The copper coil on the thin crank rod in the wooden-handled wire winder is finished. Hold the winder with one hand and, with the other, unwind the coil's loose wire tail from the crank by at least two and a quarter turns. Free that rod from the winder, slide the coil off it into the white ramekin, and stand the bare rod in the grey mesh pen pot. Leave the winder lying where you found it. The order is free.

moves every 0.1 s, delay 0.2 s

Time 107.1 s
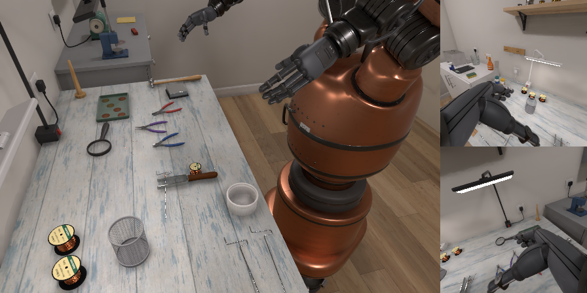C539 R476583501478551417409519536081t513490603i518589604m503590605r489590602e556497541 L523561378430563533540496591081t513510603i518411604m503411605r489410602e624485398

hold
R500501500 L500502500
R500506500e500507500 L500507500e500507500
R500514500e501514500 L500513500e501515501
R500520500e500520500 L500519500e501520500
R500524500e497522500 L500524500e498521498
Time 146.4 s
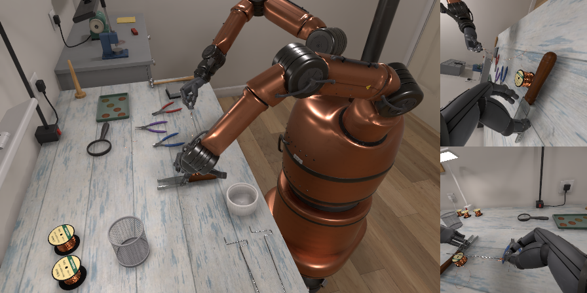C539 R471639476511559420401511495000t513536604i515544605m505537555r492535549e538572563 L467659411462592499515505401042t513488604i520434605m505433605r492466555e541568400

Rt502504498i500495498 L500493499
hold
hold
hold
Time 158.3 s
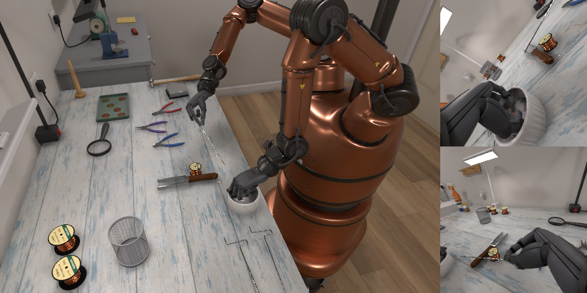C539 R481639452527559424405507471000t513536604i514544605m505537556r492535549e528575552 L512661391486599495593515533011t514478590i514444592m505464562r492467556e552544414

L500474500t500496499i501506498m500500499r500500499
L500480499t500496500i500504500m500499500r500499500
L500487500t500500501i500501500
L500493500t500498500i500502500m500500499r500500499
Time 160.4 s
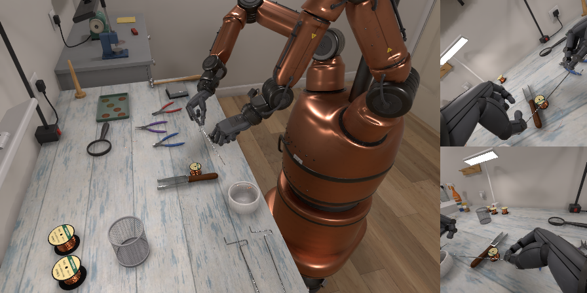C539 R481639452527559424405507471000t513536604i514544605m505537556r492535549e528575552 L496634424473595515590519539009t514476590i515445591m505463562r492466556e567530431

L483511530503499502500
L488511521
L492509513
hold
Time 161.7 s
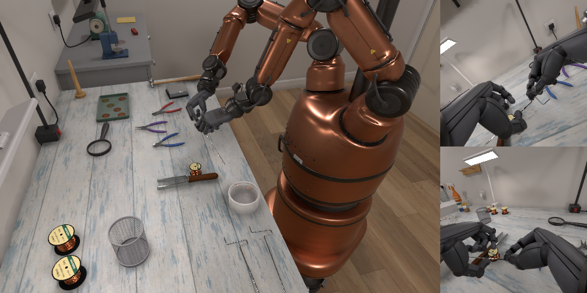C539 R481639452527559424404507471000t513536604i514544606m505537556r492535549e528575552 L486640442468592522588521542009t514476590i515445591m505463562r492466556e560537441

L498507502t500501501i500499501m500500501r500500501
L499504501r500500501
L500501500501500500500
Rt502504499
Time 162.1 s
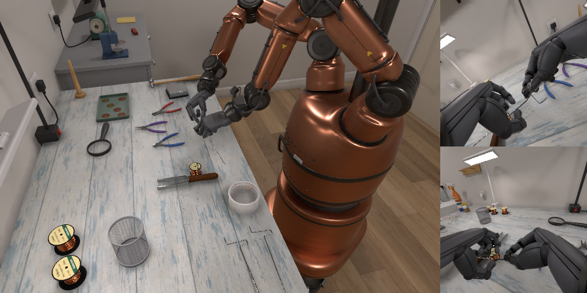C539 R481639452527559424405507471000t513536604i514544606m505537556r492535549e528575552 L485644443466591524587521545006t515474590i515447591m505463562r492466555e557541442

Lt500495500i500505500
hold
Li500505500
Li501505500
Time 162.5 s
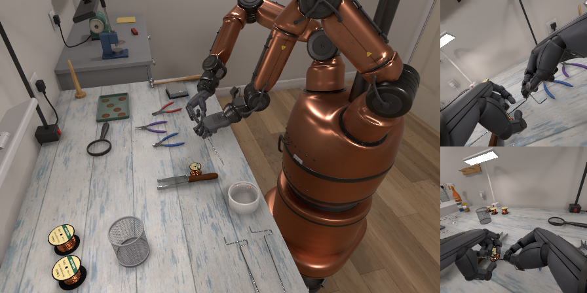C539 R481639451527559424405507471000t514536604i514544605m505537556r492535549e528575552 L485644443466591524587520545007t514475591i515447592m505463563r492466556e557541441

Lt500498500i501505500
Li501505500
Lt500497499i500505499
Lt500496499
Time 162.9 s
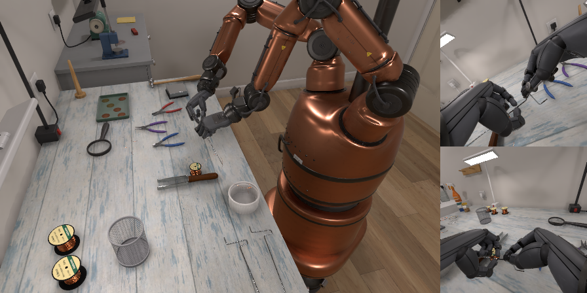C539 R481639452527559424405507471000t514536604i514544605m505537556r492535549e528575552 L485644443466591524587520545000t515470591i516454592m505463563r492466556e557541441

Lt500496500
Lt500496500
Lt500500499i500502499
Lt501497498i501505497m500500498r500500498
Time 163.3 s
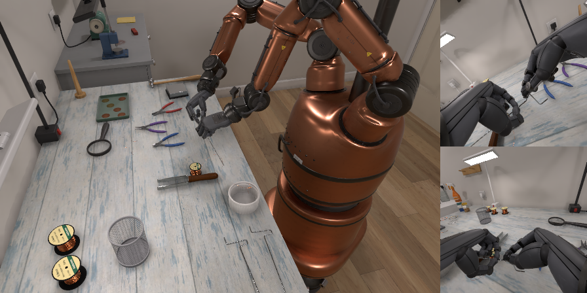C539 R481639452527559424405507471000t514536604i514544605m505537556r492535549e528575552 L485644443466591524587520545000t514467591i516457592m505463563r492466556e557541441

Lt501494496i502508495m500500497
Rt500504499i500496499 Lt501493496i502508495r500500497
Rt500501500i500499500 Lt501492496m500500497
Rt500499500i500501500 Lm500500497r500500498
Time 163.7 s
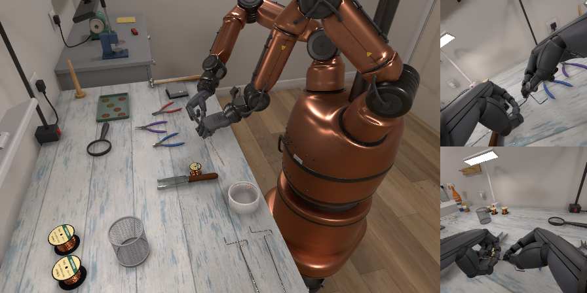C539 R481639452527559424405507471000t514536604i514544605m505537556r492535549e528575552 L485644443466591524587520545000t515467590i516457592m505463561r492466554e557541441

Rt500497500i500503500 Lr500500498
Rt501495500i500505500 Lt501492495m500500497r500500498
Rt500485499i499515499m500500503r500499503
Rt500487500i499512500m500500504r500499504 Lm500500497r500500498
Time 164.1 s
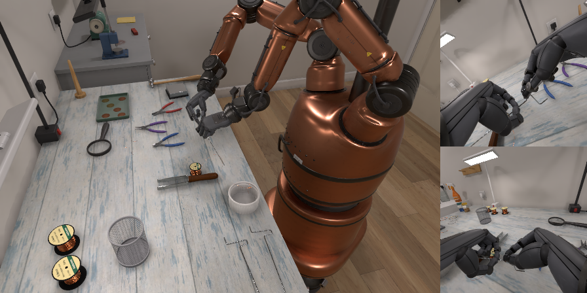C539 R481639452527559424405507471000t513534605i514545606m505537556r492535549e528575552 L485644443466591524587520545000t515467591i516457592m505463558r492466552e557541441

Rt499491500i499508500m500500504r500499505
hold
Rm500500502r500500502 Lm500499498r500499498
R500499501t499499500m500500502
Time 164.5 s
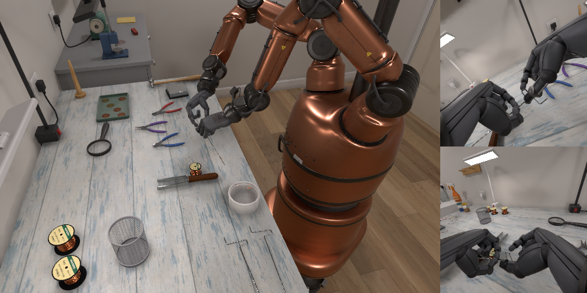C539 R481639452527559424405507471013t513522604i513558605m505537560r492534553e528575552 L485644443466591524587520545000t515467591i516457592m506463555r492466550e557541441

R499496503
R498492506t500497500i500502500
R495486513 Lr500499499
R492481519t500497500i500503500 L501499500
